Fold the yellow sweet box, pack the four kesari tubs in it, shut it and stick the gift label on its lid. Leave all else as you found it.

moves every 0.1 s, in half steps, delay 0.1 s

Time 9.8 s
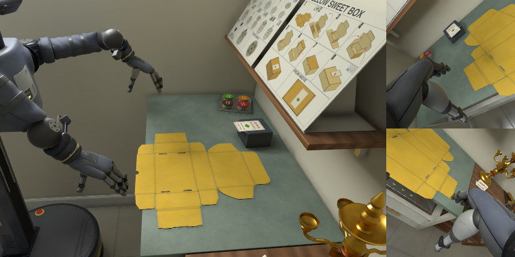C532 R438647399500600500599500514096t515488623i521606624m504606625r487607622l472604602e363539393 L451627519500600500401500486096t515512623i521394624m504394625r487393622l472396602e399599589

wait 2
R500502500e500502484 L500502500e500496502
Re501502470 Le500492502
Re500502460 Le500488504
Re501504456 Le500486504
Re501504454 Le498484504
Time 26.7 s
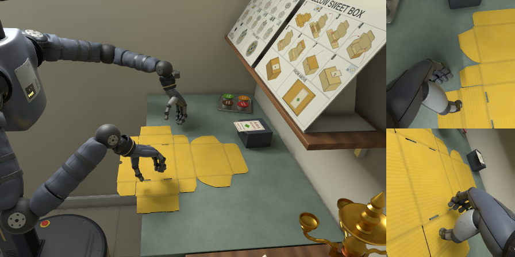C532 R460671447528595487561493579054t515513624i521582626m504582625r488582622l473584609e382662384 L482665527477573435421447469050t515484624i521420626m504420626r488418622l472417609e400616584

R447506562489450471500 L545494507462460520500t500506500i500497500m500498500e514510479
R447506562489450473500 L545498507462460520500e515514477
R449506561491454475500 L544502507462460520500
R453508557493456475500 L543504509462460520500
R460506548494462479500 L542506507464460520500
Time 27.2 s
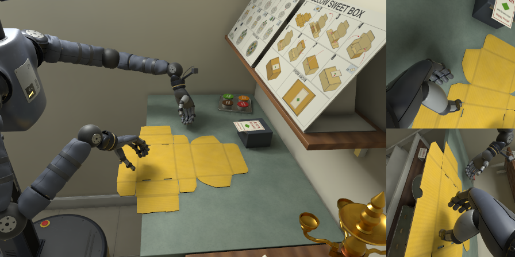C532 R447672465556583497518491598054t515512624i521582626m504582625r488582622l473584609e378662380 L495663528496540409447422468052t515486624i521420625m504420625r488419622l472417609e404620578

R470506537494470483500 L538512504466462520500
R479508528495478487500 L530514501468468517500
R484510520497484492500 L520516498474474513500
R491506511498492496500 L510512499485484508500
hold
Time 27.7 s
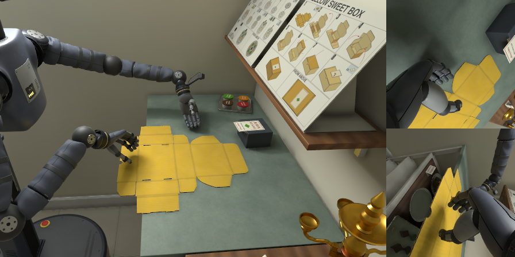C532 R441674473566575508494495600054t515512624i521582626m504582625r488582622l473584609e378661379 L504665528520514403469407480052t515486624i521420625m504419625r488419622l472417609e406624572

hold
hold
R506512485
R509524475500498500500
R506530481
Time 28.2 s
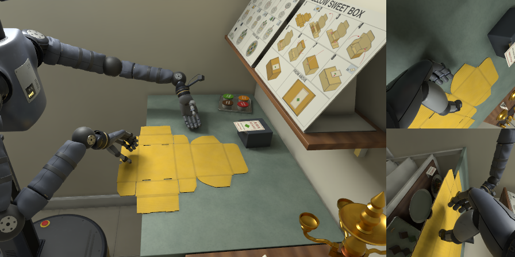C532 R442676472566574508494495600054t515512624i521582626m504582625r488582622l473584609e377659376 L504666529521513403469407481052t515486624i521420625m504419625r488419622l472417609e406624572

R501530492
R500528498
R500522500 L501500494
R500514500 L506500462
L512500429
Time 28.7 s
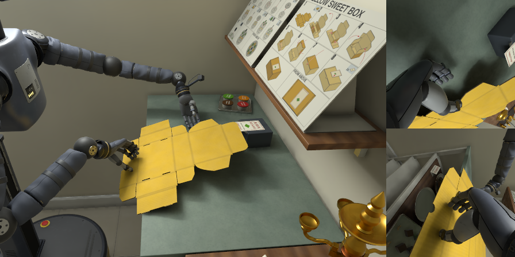C532 R442682470566574508493495600055t515512624i521582626m504582625r488582622l473584609e375659374 L505665528521513403469407480052t515486624i521420625m504419625r488419622l472417609e406625571

L514500413
R502496498i501500500 L513498417
R515470494 L509500437
R533444490i501500499 L507500456e508496483
R552446484 L504500478e507494493
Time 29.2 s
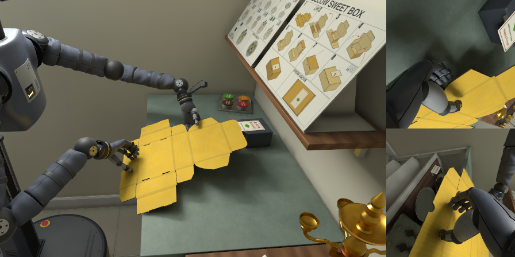C532 R444678469566574508493495600055t515512624i521582626m504582625r488582622l473584609e379657374 L507666508521514403469407480052t515487624i521419625m504419625r488419622l472417609e410626563

R567462475 Li500501500
R576478472i499500501e543474493 L500500500
R578490472
R579504475
R573514478 Li500501500
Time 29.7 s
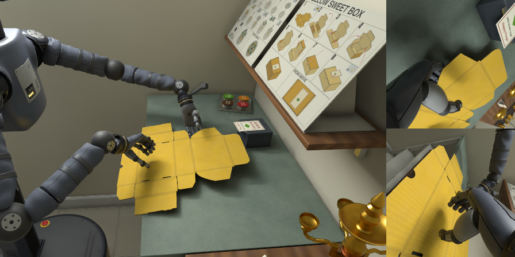C532 R463671462566575508493495600055t515512624i521582626m504582625r488582622l473584609e391650371 L508665506521513403469407480052t515487624i521419625m504419625r488419622l472417609e411625563

R544526487
R513532495
R498532500 Li500501500
R496530500 Li500502500
R498526500t501500500 Lm500501500
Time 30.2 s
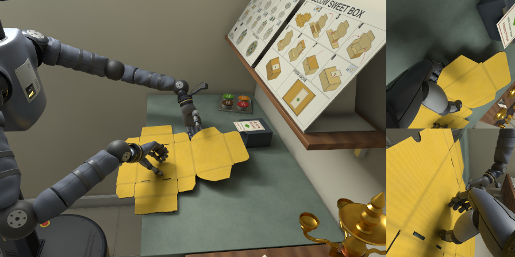C532 R471677460567574509493494600055t514512624i520582626m504582625r488582622l473584609e392650372 L508666506521514403469407480053t515487624i521419625m504419625r488419622l472417609e411625563

R498522500t502500500i502500500 L500496500500500498500
Rt503500500 L492488497498504486500i500503500
Rt504500501i503501500 L482480496493510471500
Rt505500501 L469474492491516457500m500503499r500502500
L459470489492520447500
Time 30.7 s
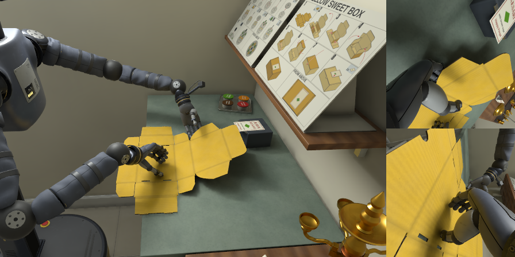C532 R471678460567573509494494600055t512511624i519581625m504582625r488582622l473584609e392650372 L504662505518508402454412485053t515487624i521419626m504418626r488418622l472417609e405630569

Rt506501500i504502500 L451472487494524441500
Rt507501500 L445476484499524437500i500503499
L439480483509520439500
Rt508501500i505501500 L438484483517514438500m500502500
L437488485523508438500i500502500e440526530
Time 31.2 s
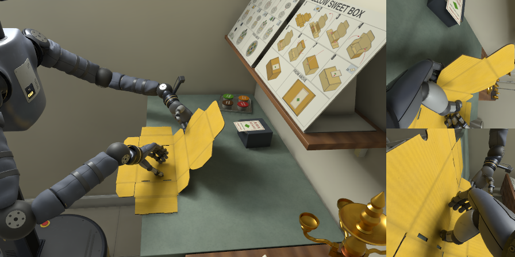C532 R471678460568573509494494600055t513512624i520582625m504582625r488582622l473584609e392650372 L490654502501505400413451497052t515487624i521420625m504419625r488419622l472417609e390642575

Rt508501500i505501501 L437494487525506438500e441524528
L437500489525506440500
Rt508501501 L441506489524504444500m501502500r500501499
Ri504501501 L447512492524500448500m501502501
L453516493521498452500i499501501
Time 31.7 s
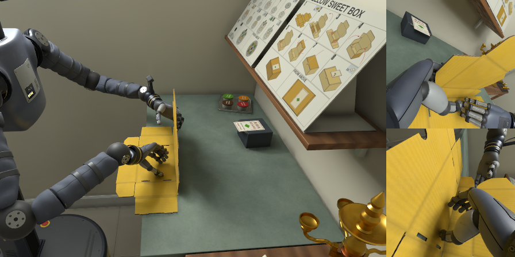C532 R472677460568573509493493600055t514512624i521582625m504582625r488582622l473584609e392650372 L473654500506526404400506495051t515487624i521421625m504420625r488419621l472417609e373649580

Rt508501500 L464514494516498464500i499500501r500501500
L476512495509500475500m499502500
Rt509501500 L488508497506500485500
L494506497
L500504498500500498500i501500500m500501499
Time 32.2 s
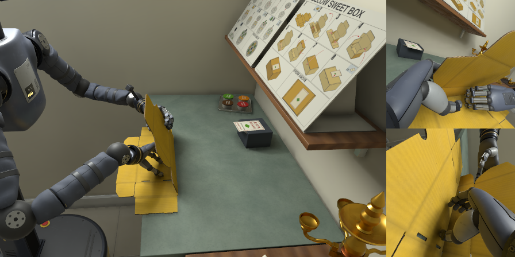C532 R472677460568573509493493600055t514512624i521582625m504582625r488582622l473584609e392650372 L466657499516534407406533496052t515487624i520420626m504420626r487420621l472417609e364655577

Lr500501501
hold
hold
Rt509501500 Li500500499
L514496498494502513500
L539488496486506537500r500500499
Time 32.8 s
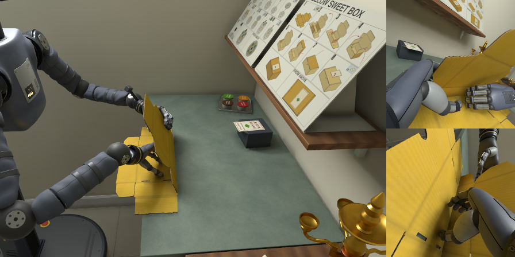C532 R472677460568573509493494600055t514512624i521582626m504582625r488582622l473584609e392650372 L466657499516534407405532496052t515487624i521420625m504420625r487420622l472417609e366655577

Rt510501500 L564484501475508560500
L584488507467504577500
Ri503502500 L591498510466498587500e596446489
L591512510466492591500e591448476
R496524500 L584520521472486585500
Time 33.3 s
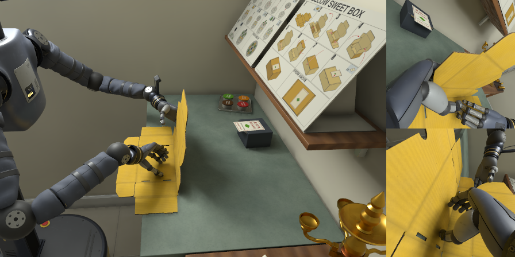C532 R472677460568573509493494600055t515512624i521582625m504582625r488582622l473584609e392650372 L484654499498511401405468499052t515487624i521420625m504420625r487420621l472417609e390642575

L572522536483482577500
R496524500497500512500 L548518556494484554500m500499500
R496522500495502526500 L518510570497492524500
R494522499494502538500 L504510569506500501500t500495500i500505500m500505500r500505501l500505500
R492522497491500541500 L506512551518506486500m500505500
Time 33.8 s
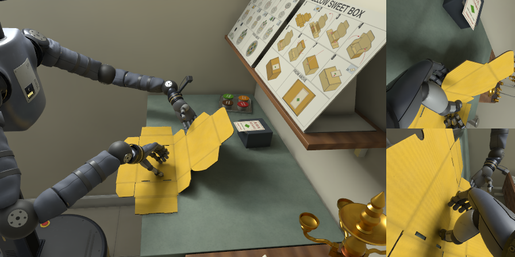C532 R472677460561579508495494600054t514512624i521583625m504582625r488582622l473584609e397648373 L497658513506500400432427496052t515487624i521420625m504420625r487420621l472417609e398634574

R490524497491500541500i503500501 L516520538529510477500t500495500i500505500m500505500l500504500
R489524495493500542500t511500501 L526530537536512470500t500496500i500501500m500501500r500502500l500502500
R489526495493500542500 L518526536538514468500t500488498i500506499m500503499
R491528495491500541500i503498500 L496508538538512468500t500498500i500501500m500501500
R489528495491502541500 L471500529538512468500t500503500m500500501e464490552
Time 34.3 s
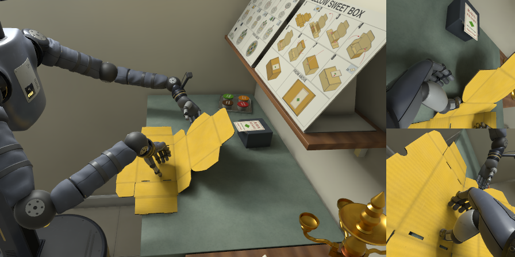C532 R471677459531595504497497600054t514514625i521584626m504582625r488582622l473584609e407644378 L500664524499528404415449486033t515476623i521428624m504426625r487425622l472423609e399632575

R489530495493502542500i502497500 L453504507538512468500i500497501m500499501
R489530493494500534500t512498500i502497500 L454516477540514464500
L467532452544516463500
Rt511498500i501497500 L482538442542516464500
L491530451533512472500
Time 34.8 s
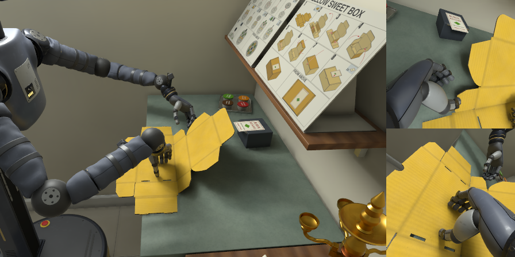C532 R469677459509600501498500600055t518512625i522583625m504582625r488582622l473584609e412642383 L490670521503563422402487485040t515481624i521425625m504426626r487425622l472423609e390631584

Rt507498500 L498520468522508482500
Rt505498500 L502510486
Rt503499500i500496500 L502504496502500498500
Rt502499500
hold
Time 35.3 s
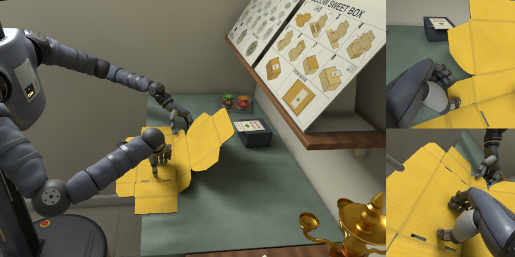C532 R469677459508600501498500600056t520511624i522582625m504582625r488582622l473584609e412642383 L489673516508572431401500489040t515481624i521425625m504426626r487425622l472423609e390632583

Rt501500501
Rt500500501
Ri501496501
Rt499500501 L504504498
L506504499
Rt498500500
R497530494
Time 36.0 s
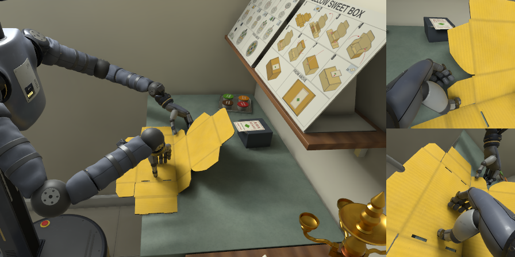C532 R469677459508600501498499600055t518511625i521582626m504582625r488582622l473584609e412642383 L489673516508572431401500489040t515481624i521425625m504426626r487425622l472423609e391632583

Rt497500500i501497500
Rt496500500 L500502498
L478498498498500500500
Rt495500500 L456494495496500500500
L449486492490500499500
Rt495501500 L451480487482502500500
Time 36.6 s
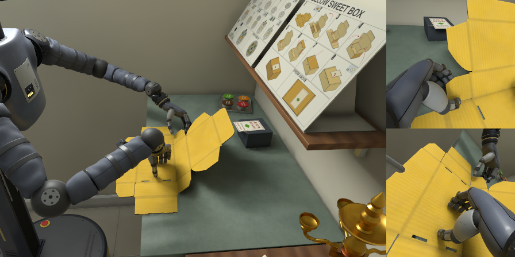C532 R468677459508600501498499600055t518511625i521581626m504582625r488582622l473584609e412643383 L483672515509570429401501489041t515481624i521425626m504426626r487425622l472423609e384633588

Rt494501500i502498500 L462482480478502500500i500502500e470500521
L471490471478500498500
L482494462486500498500
Rt494501500 L491496455494502501500i500503500
Rt494502499 L496496449
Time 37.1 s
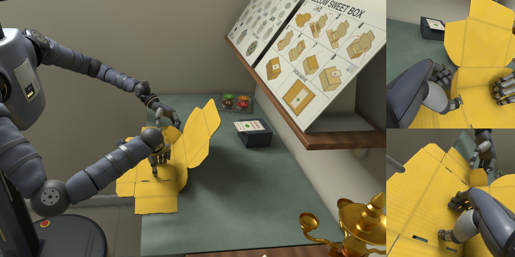C532 R468677459508600501498499600055t516511625i521581625m504582625r488582622l473584609e412643383 L474667508509558419401501489041t515481624i521425626m504426626r487425622l472423609e380636589

Rt493502499i501499500 L500500450500500500500
L506504450i500501499
L513508455
L518512464
L519512472
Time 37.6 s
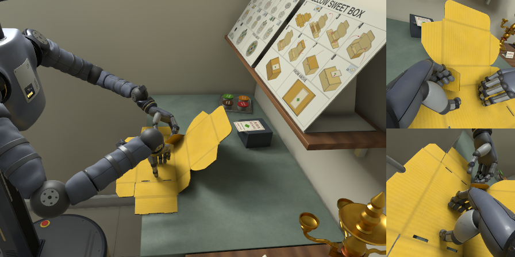C532 R468677459508600501498499600055t514512624i521582625m504582625r488582622l473584609e411643382 L474667495509558419401501489040t515481624i521427625m504426626r487425622l472423609e383642581

Rt496501500 L514510483i500499501
L509506493m500499500
L504496502
Rt496501501 L499484512r500499500
L496472522
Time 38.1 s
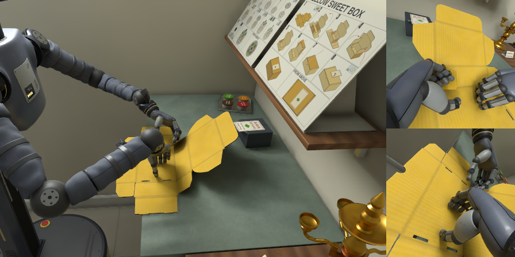C532 R468677459508600501498499600055t514512624i521582625m504582625r488582622l473584609e411643382 L475667493509558419401501489040t515481624i521426626m504426625r488426622l472423609e384642580

Rt497501501 L495464530
L494460534i500499500
L493462529e488468533
Rt497500500 L481468512507498493500
L465476492516496484500
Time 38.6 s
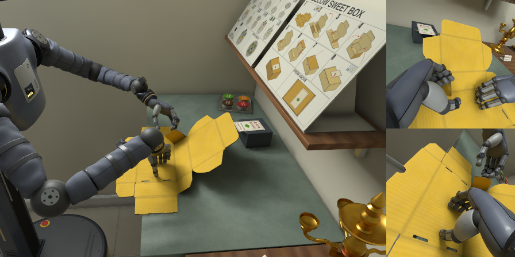C532 R468677459508600500498500600054t514512625i521582625m504582625r488582622l473584609e412642383 L472657501510558419401502489041t515481624i521426626m504425625r487425622l472423609e380636588

L445484466525494473500e460552481
Rt497500499i501499501 L434486444532490463500e456576459
L427494432535488458500
L426502423537488456500
L424514421539486456500
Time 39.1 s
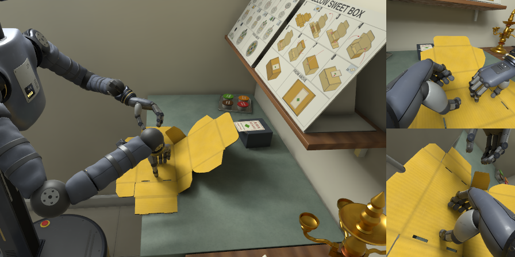C532 R468677459508600501498499600054t514512624i521582625m504582625r488582622l473584609e411643382 L455653489537570439408536486041t515481624i521425626m504425625r487425622l472423609e369655576

Rt499500500 L426526423539486456500e434576406
Ri500499500 L430536426537488456500e425560413
L435550432537488456500e420544425
Rt500500501 L440562443539488456500e415532434
Rt501500501 L445570456537490460500e429520452
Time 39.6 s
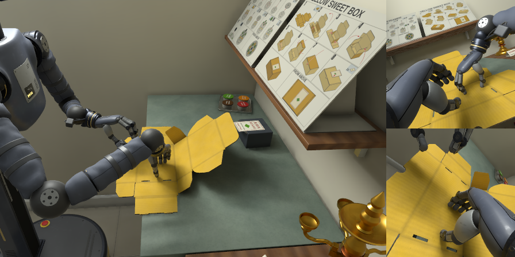C532 R468677459508600502498499600055t513512624i521582625m504582625r488582622l473584609e411643382 L436662472571564470432573495041t515481624i521425626m504425625r487425622l472423609e348670554

L456576479530492467500e458506483
Rt502500501 L473574505521494474500e483498508
L500560532511496487500
Rt503499501 L521542543
Rt503499500 L534520534
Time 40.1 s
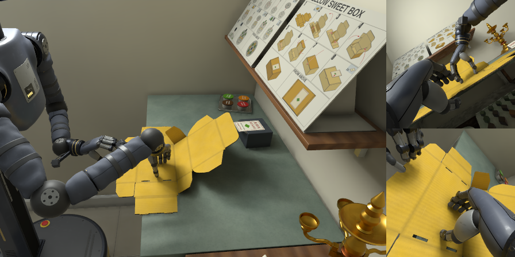C532 R468677459508600501498499600054t513512625i521582625m504582625r488582622l473584609e412643383 L429679473586550487451587507041t515481624i521425626m504425625r487425622l472423609e343670555

Ri500499501 L534506520
Rt504500500 L523500509
Rt504500500
L504500500500500500500
hold
